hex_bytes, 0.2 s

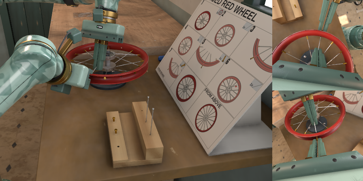R -127 340 626, 27 61 74, 94 1 -35, 5. L -97 329 703, -13 93 -35, -94 0 35, 0. Base. Camera 406, 2 50 87, 100 -3 0

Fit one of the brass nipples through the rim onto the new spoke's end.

800800800800800800FF57FF7FE7F97FC84D801FFF800800800
